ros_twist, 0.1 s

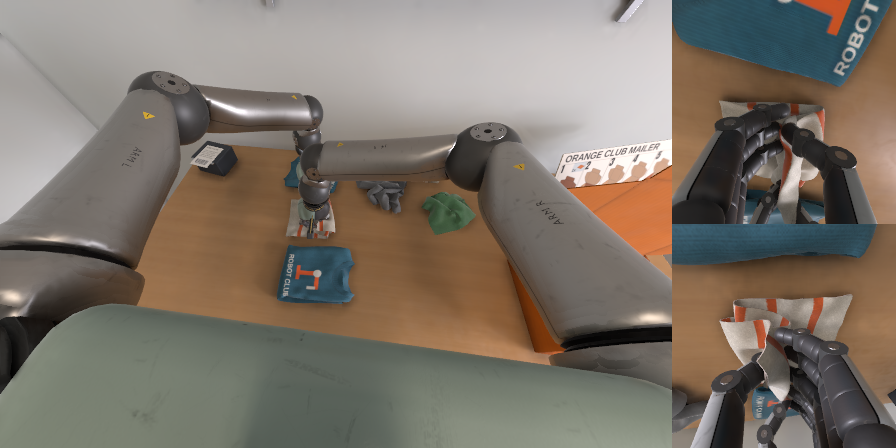R 527 138 883, 25 15 -96, -15 98 11, 0, tips 0 -10 146, 23 0 145, 0 6 149, -23 -1 146. L 640 157 884, 0 0 -100, 15 -99 0, 0, tips 0 6 143, 23 -4 145, 0 -11 148, -23 -5 145. Base. Head 7 57. Camera 126 10 1501, 53 7 -84, 13 -99 0

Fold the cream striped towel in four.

right_twist: {linear: {x: 0.007, y: -0.080, z: 0.049}, angular: {x: 0.00, y: 0.00, z: 0.00}}
right_gripper: {position: 0.000}
right_thumb: {thumb_x: 0.000, thumb_y: 0.000, thumb_z: 0.000}
right_index: {index_x: 0.000, index_y: 0.000, index_z: 0.000}
right_middle: {middle_x: 0.000, middle_y: 0.000, middle_z: 0.000}
right_ring: {ring_x: 0.000, ring_y: 0.000, ring_z: 0.000}
left_twist: {linear: {x: 0.001, y: -0.083, z: 0.055}, angular: {x: -0.08, y: 0.01, z: -0.01}}
left_gripper: {position: 0.000}
left_thumb: {thumb_x: 0.000, thumb_y: 0.000, thumb_z: 0.000}
left_index: {index_x: 0.000, index_y: 0.000, index_z: 0.000}
left_middle: {middle_x: 0.000, middle_y: 0.000, middle_z: 0.000}
left_ring: {ring_x: 0.000, ring_y: 0.000, ring_z: 0.000}
cmd_vel: {linear: {x: 0.000, y: 0.000}, angular: {z: 0.00}}
head: {pan: 0.00, tilt: 0.00}
